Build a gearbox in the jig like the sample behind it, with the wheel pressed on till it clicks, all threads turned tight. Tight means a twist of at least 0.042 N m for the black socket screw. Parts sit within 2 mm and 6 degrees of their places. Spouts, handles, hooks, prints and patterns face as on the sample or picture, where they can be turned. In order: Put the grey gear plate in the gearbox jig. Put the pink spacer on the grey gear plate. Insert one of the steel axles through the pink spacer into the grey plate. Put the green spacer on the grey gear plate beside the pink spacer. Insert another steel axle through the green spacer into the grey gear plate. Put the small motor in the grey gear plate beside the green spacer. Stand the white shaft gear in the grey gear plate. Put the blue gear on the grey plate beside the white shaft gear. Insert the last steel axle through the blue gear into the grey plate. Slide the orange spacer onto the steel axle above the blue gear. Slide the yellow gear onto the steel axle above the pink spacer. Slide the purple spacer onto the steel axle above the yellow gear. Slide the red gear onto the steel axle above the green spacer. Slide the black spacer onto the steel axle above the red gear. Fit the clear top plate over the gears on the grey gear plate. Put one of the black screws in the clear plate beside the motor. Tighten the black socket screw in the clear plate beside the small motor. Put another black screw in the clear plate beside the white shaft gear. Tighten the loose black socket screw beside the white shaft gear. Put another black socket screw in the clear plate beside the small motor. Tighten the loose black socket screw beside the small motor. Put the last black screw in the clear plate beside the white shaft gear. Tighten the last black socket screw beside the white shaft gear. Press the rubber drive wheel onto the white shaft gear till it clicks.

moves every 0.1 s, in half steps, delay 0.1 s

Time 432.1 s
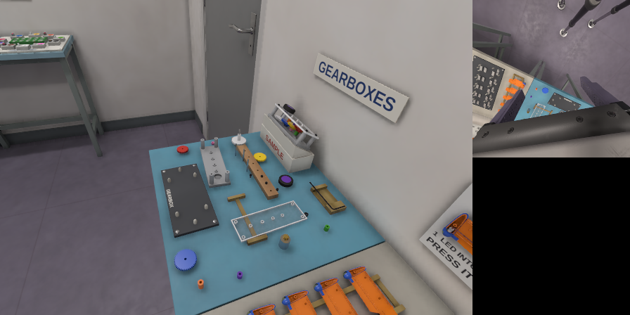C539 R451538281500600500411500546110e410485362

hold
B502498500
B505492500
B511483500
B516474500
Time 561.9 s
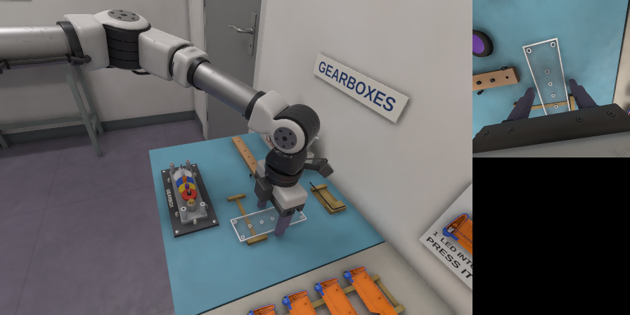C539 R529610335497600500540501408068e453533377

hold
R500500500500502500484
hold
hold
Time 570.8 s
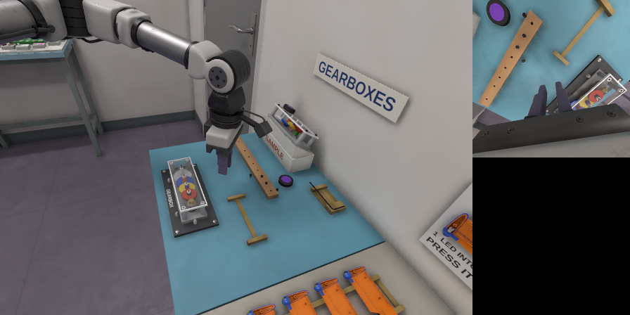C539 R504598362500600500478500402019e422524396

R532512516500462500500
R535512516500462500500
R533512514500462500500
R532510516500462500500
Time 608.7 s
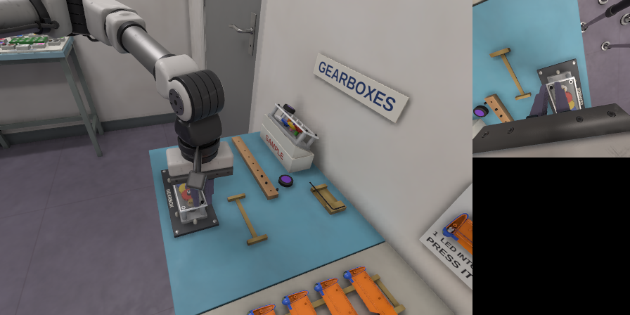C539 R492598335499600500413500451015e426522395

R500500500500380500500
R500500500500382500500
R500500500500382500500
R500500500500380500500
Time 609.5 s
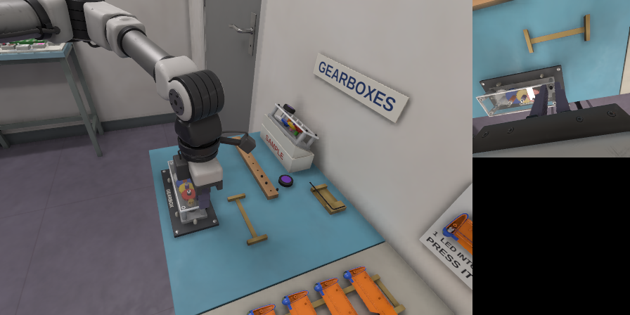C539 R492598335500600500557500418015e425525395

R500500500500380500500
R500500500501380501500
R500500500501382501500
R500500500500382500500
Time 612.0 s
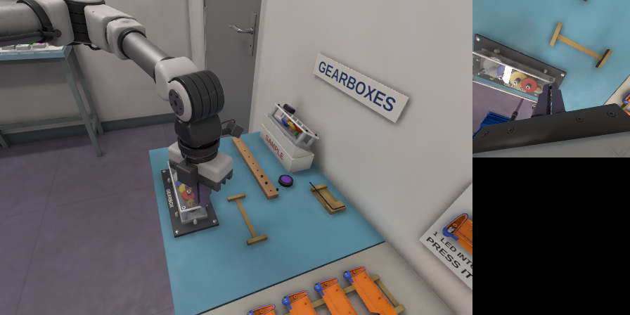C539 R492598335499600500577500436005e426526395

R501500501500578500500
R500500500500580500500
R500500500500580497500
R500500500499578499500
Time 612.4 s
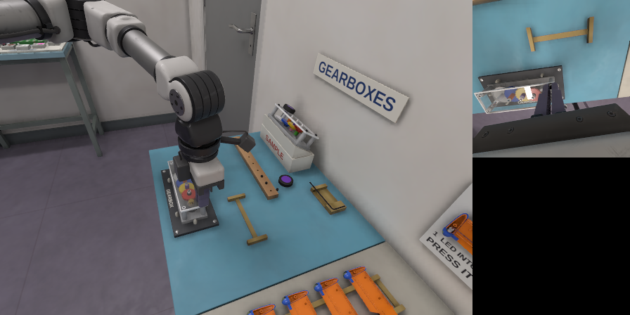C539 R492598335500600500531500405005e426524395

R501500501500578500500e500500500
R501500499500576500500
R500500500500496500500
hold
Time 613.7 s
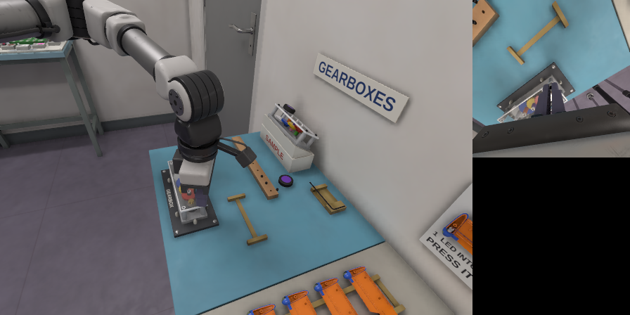C539 R492598335500600500494500400005e426524395

hold
R500500500500500500511
hold
hold
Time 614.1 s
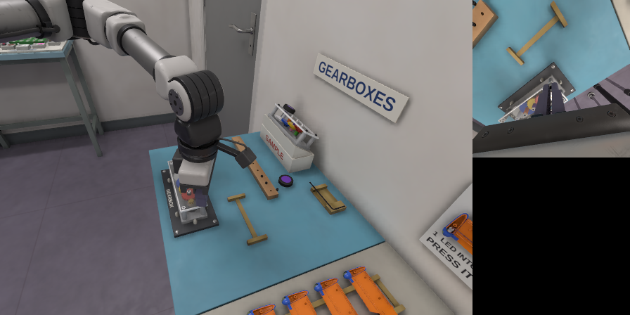C539 R492598335500600500493500400012e426523395

hold
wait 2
R503490503
R509480508500500500504
R526478524500498500500
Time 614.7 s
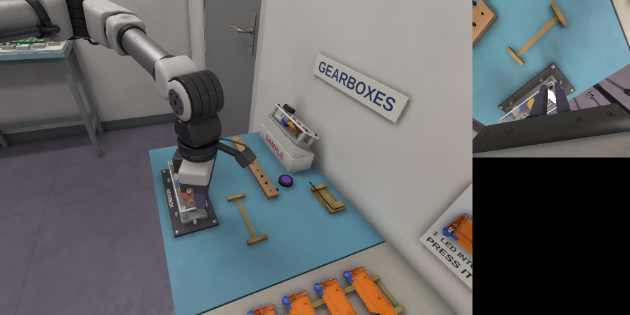C539 R492597335500600500493500400016e426523395

R546484542500494500500
R565496557500492500500
R575508566500492500500
R578518569500492500500
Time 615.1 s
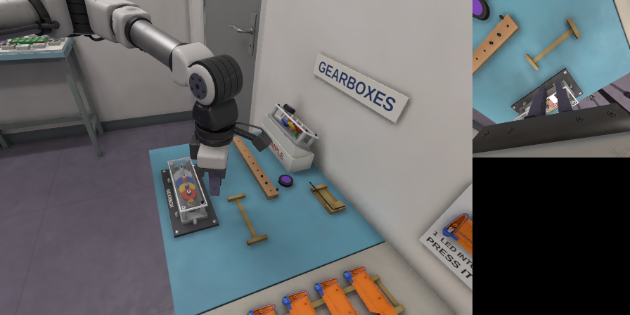C539 R502594344500600500497500400020e428522394

R578522569500492500500
R575524566500492500500
R572526564501494499500
R560524556501494499500
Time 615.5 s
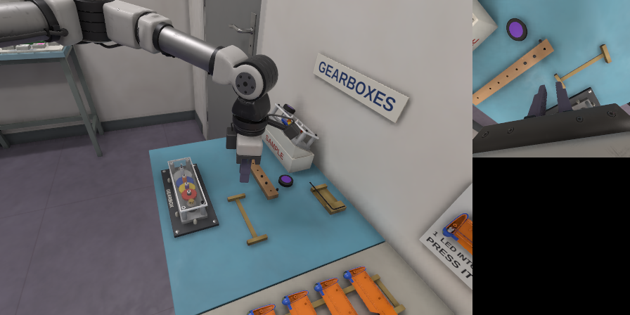C539 R518598358499600499502499400020e435526390

R546524542
R529520527501496499500
R518516513
R509508505
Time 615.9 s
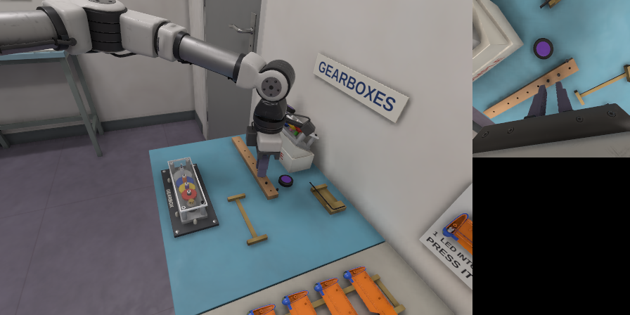C539 R526602366500600500505500400020e440529387

hold
hold
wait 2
R500504500
R500508500
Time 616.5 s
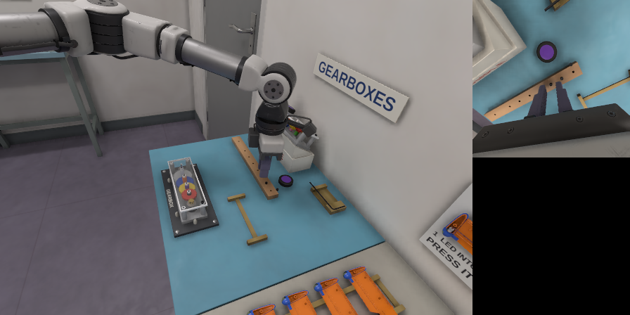C539 R527603366500600500505500400020e440529387

R500512500
R500512500
R500512500
R500512500
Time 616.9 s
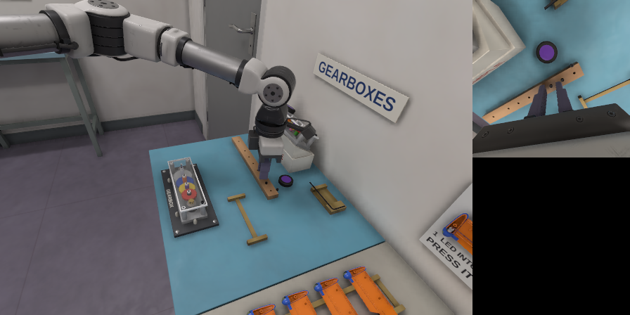C539 R527605366500600500505500400020e440530387

R499510501
hold
hold
R500500500499500499481
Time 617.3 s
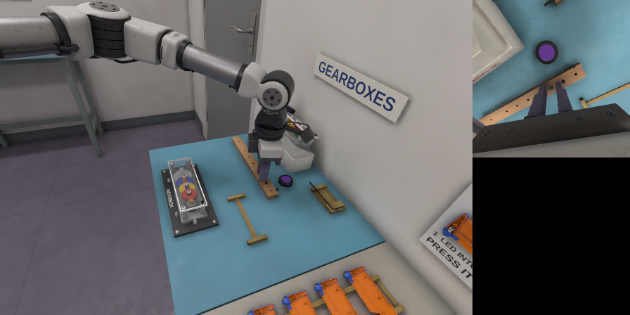C539 R527607367500600500505500400020e440531387

hold
hold
R500498497
hold
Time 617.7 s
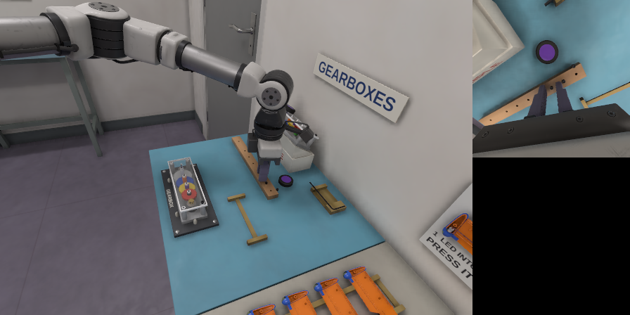C539 R527607367501600500505500400008e440531387

hold
hold
hold
R500486500
R497472500
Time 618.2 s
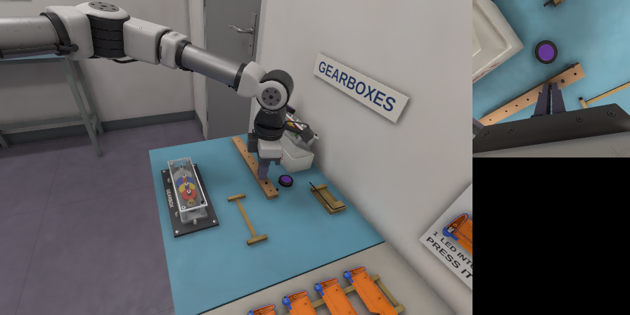C539 R527606366501600500505500400005e440530387

R483456501500496500500
R462452500500492500500
R431456501500484500500
R405464500499480501500
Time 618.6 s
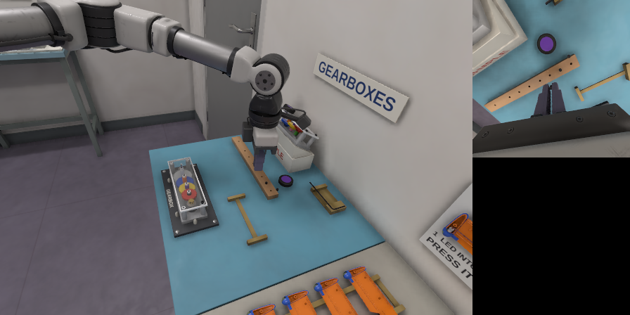C539 R519597366501600500511500401005e433525392

R391474500499478501500
R388480500500476503500
R387484499500476503500e402484529
R387484499499476501500e399488524
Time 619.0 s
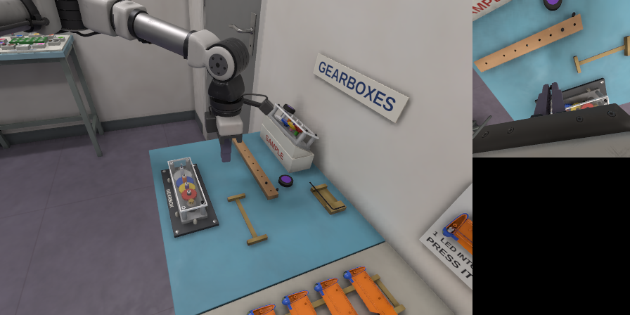C539 R497593366500600500527500404005e413520399

R388488497499476501500e399490518
R392492499499478501500
R408502499499480501500
R426508500499484501500
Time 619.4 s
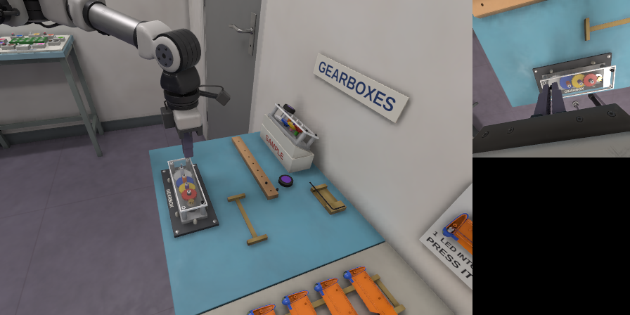C539 R476591366500600500541499409005e393518401

R453516500
R476518500501496501500
hold
hold
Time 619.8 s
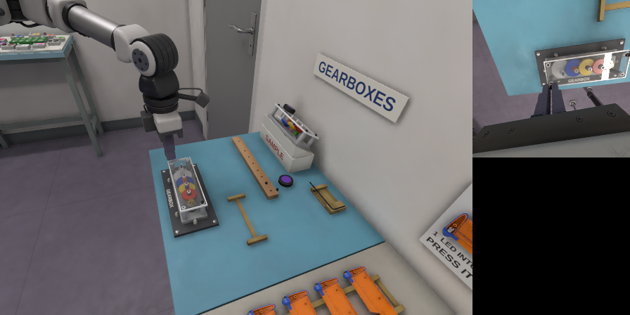C539 R469594366500600500546500411005e388519401

hold
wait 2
R500502500
hold
R499504501
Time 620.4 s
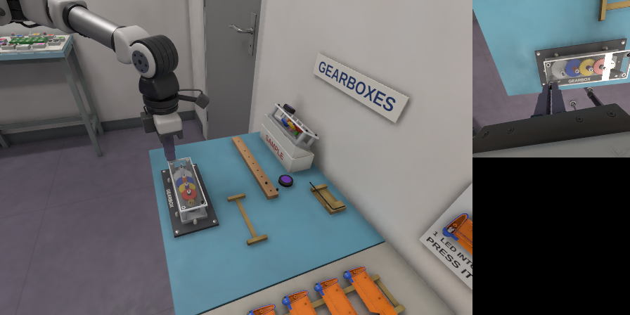C539 R469594366500600500546500411005e388519401

R501508501
R500512500
R500512500
hold
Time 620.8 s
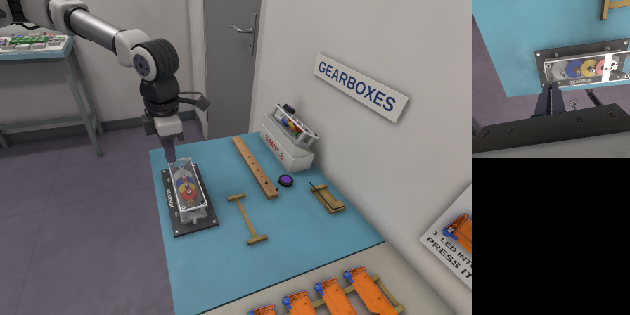C539 R469596366500600500546500411005e388520401

R501504501
R501506501
R500506500
hold
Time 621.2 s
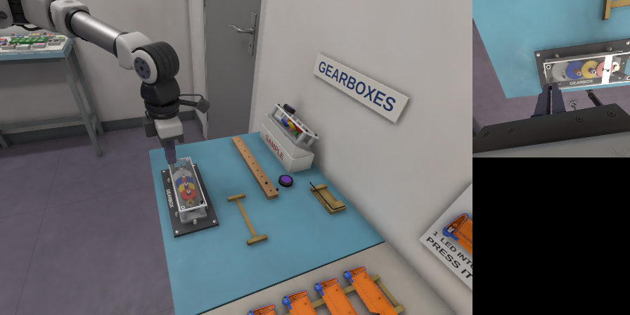C539 R469597366500600500546500411005e388520401

hold
R500500500500542500500
R500500500500586500500
R500500500500610500500
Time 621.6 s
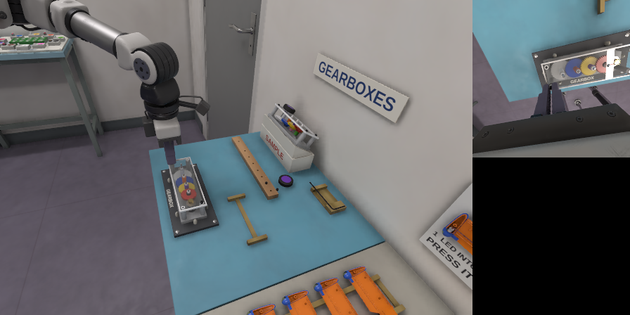C539 R469597366500600500519500402005e388519401

R500500500500610500500e500498500
R500500500500612500500
R500500500500612500500
R500502500500612500500
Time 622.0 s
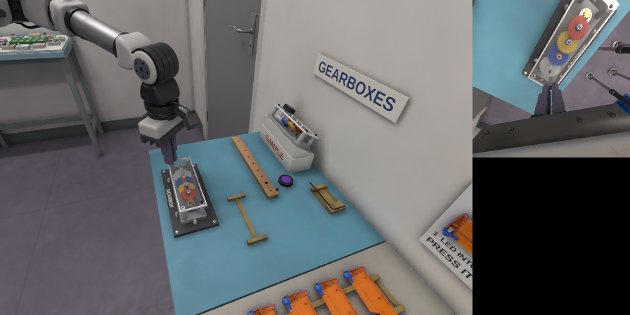C539 R469597366500600500445500417005e388518401

R500502500500610500500
R500500500500610500500
R500500500500612500500
R500502500500612500500e500502500
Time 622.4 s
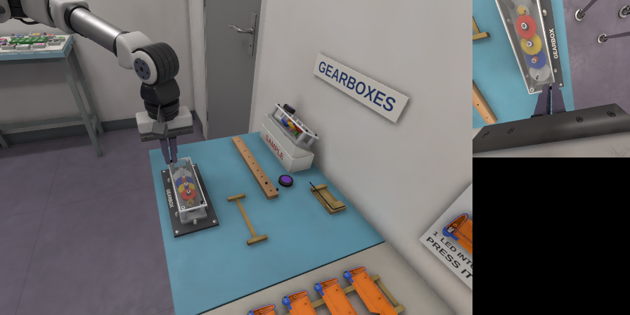C539 R469597366500600500402500479005e389516401

R500502500500612500500
R500502500499610499500
R500502500500610500500
R500500500500612500500
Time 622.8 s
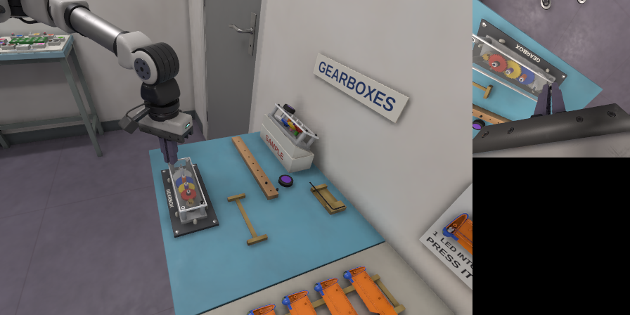C539 R469597366500600500416500554005e389516401

R500500500500612500500
R500502500499612499500
R500502500499610499500
R500502500500610500500
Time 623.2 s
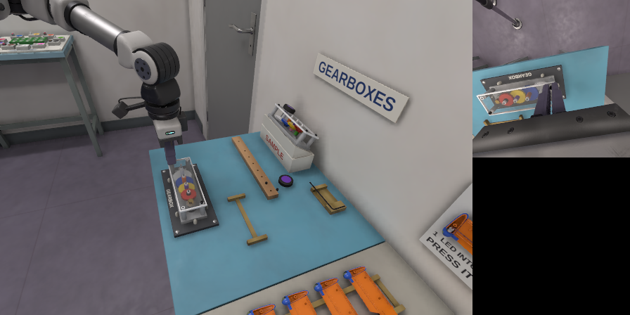C539 R469597366500600499478500598005e389515401

R500500500500604500500
R500500500499568499500
R500500500499528499500
hold
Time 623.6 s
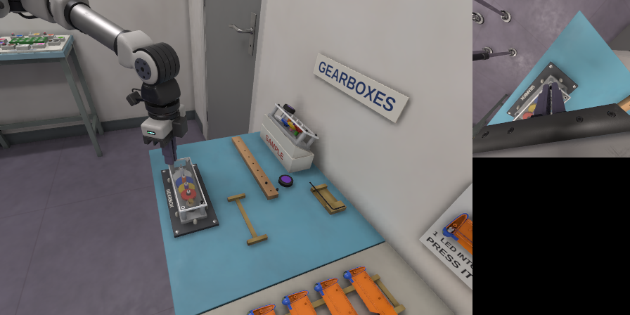C539 R469597366500600499527501596005e389514401

hold
R500500500500500500510
hold
hold
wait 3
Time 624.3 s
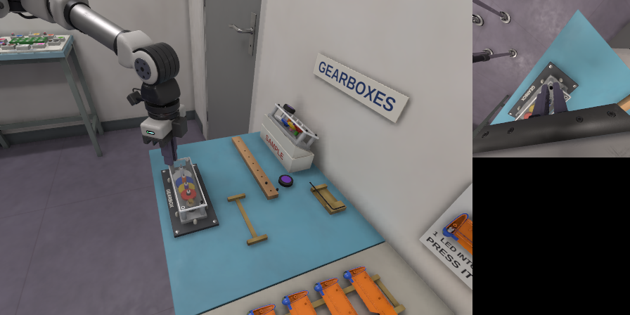C539 R469597366500600499527501596015e389514401

R500500500500492500500
R500500500500454500500e496508502
R500500500500412500500
R500502500500388500500
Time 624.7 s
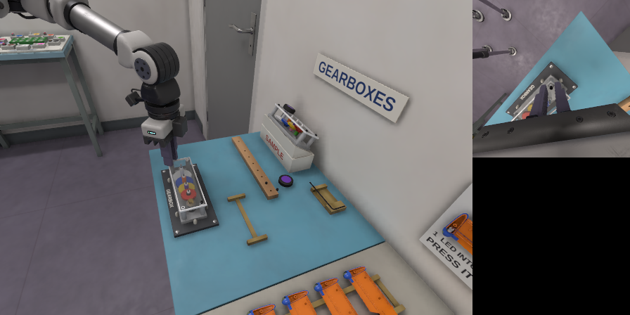C539 R469597366500600499507501600015e389515401

R500502500501382501500
R500500500500380500500
R500500500500380500500
R500500500499380501500
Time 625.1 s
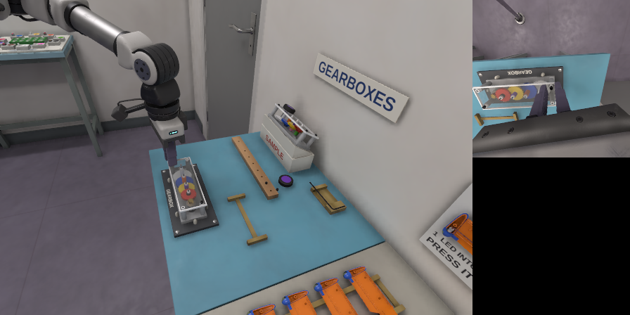C539 R469598366500600500432500573015e389515401

R500500500499382501500
R500500500500382500500e500512500
R500500500500382500500
R500500500500380500500
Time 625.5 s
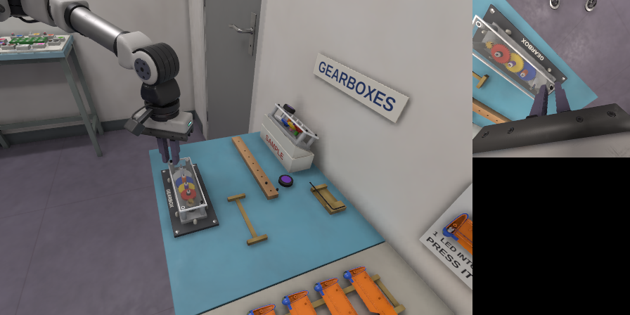C539 R469598366500600500400500499015e388517401

R500500500500380500500
R500500500500382500500
R500500500499382501500
R500500500499382501500
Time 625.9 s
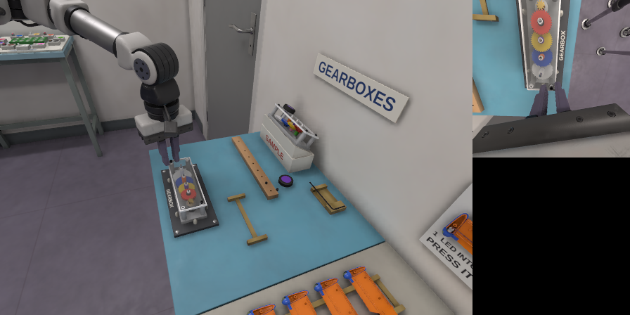C539 R469598366500600500433500426015e388518401

R500500500500380500500
R500500500501380501500
R500500500500382500500
R500500500500382500500
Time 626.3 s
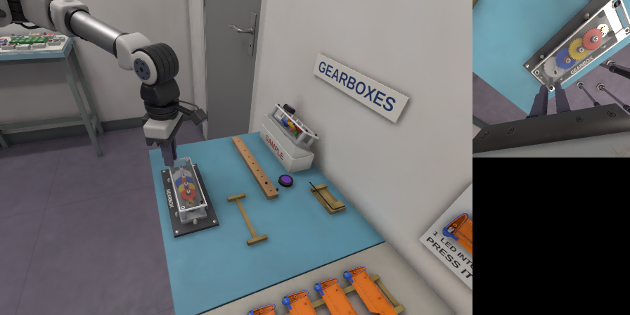C539 R469598366499600500510500401015e388520401

R500500500500382500500
R500500500499380501500
R500500500500380500500
R500500500500380500500
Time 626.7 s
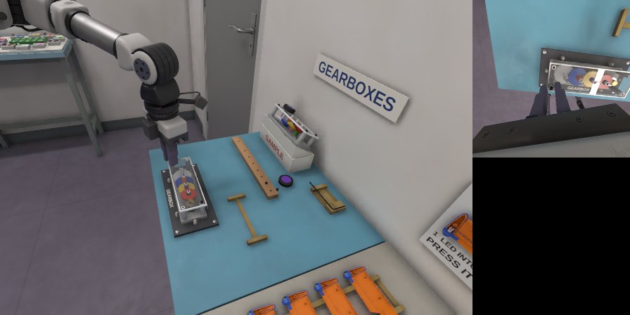C539 R469598366500600499581500441015e387521401

R500500500500382500500e497518500
R500500500499382501500
R500500500499382501500
R500500500500380503500
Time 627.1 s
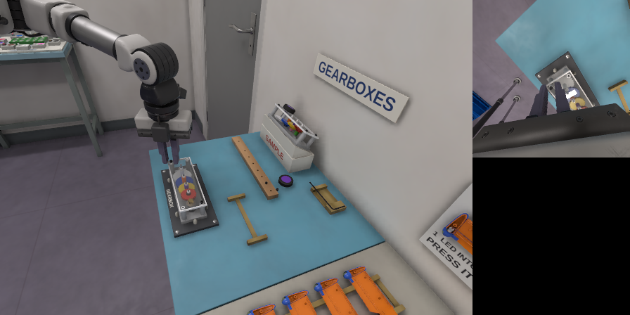C539 R469598366500600499598500519015e387524402

R500500500501388501500
R500500500500428500500
R500500500500470500500
hold
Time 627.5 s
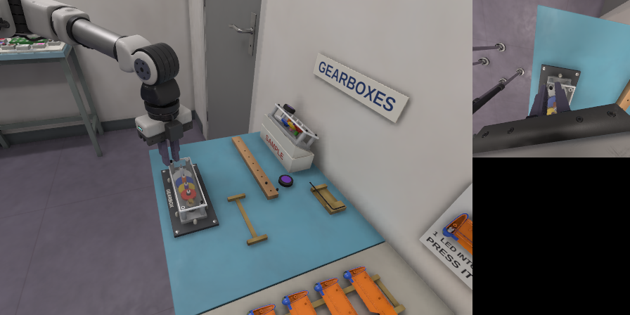C539 R469598366500600499568501573015e387526401

R500500500500500500485
hold
hold
hold
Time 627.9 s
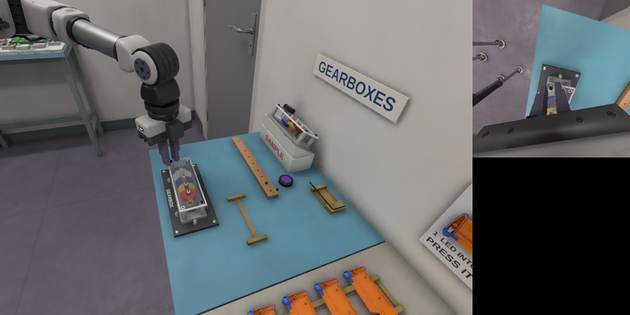C539 R469598366500600500567501574011e387526401

hold
hold
R500500500500508500500
R500500500500546500500
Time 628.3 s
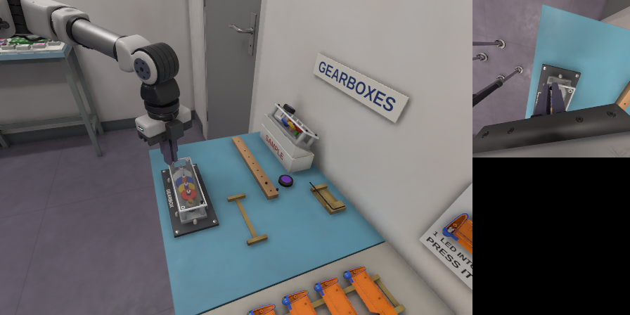C539 R469598366500600500567501574005e387526401

R500500500500588500500
R500500500500614500500
R500500500500618500500
R500500500501618499500
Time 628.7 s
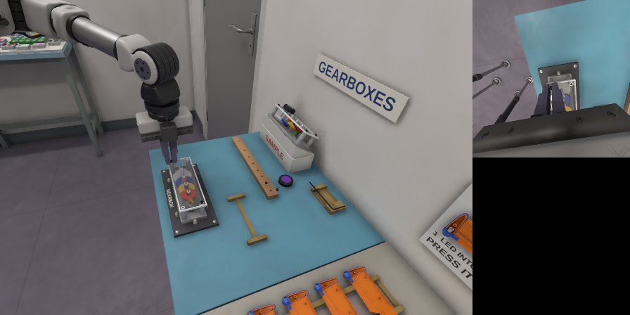C539 R469598366499600499598501522005e387523402

R500500500500618497500e499498499
R500500500500620500500
R500500500500620500500
R500500500500620500500
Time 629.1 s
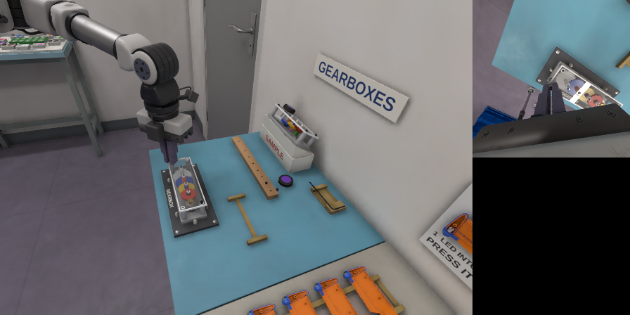C539 R469598366499600500582501443005e388521401

R500500500499618499500
R500500500499618499500
R500500500499618499500
R500500500500620497500
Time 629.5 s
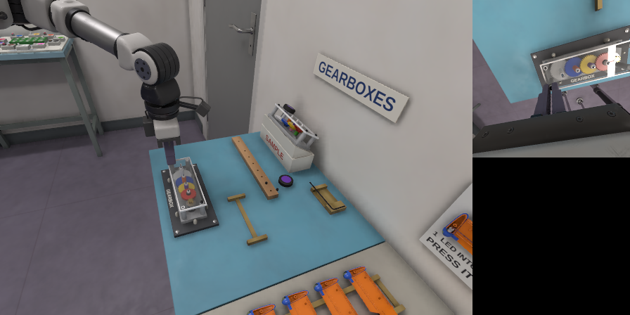C539 R469598366499600500513500401005e388519401

R500500500499620499500
R500500500500618500500
R500500500500618500500
R500500500500620500500
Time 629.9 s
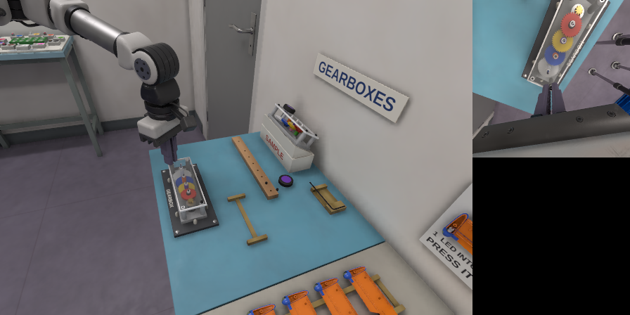C539 R469598366499600500436500424005e389517401

R500500500499620499500
R500500500499618499500
R500500500500618500500e499502501
R500500500501618499500
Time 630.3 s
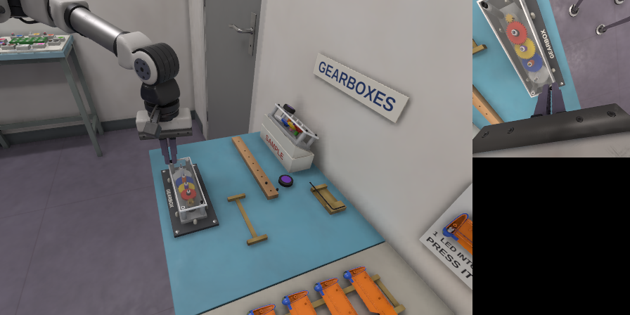C539 R469598366500600499400500496005e389516401

R500500500501620499500
R500500500500620500500
R500500500500620500500
R500500500500618500500
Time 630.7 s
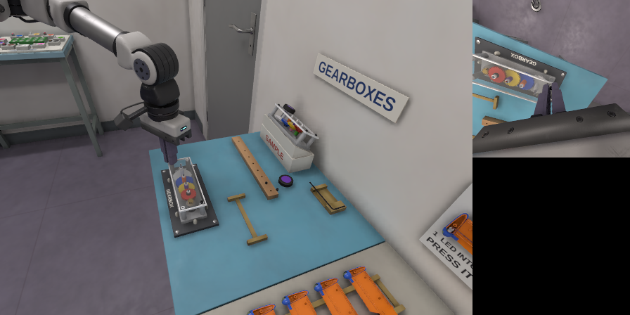C539 R469598366499600500430500572005e389515401

R500500500499618499500
R500500500499618499500
R500500500499612499510
R500500500499574499500e497504500
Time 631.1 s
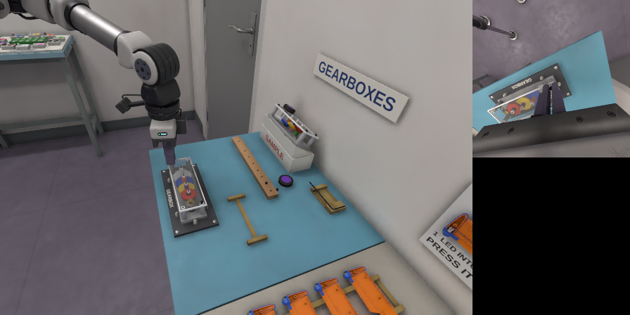C539 R469598366499600500505500600005e389514401

hold
hold
hold
R500500500500500500500
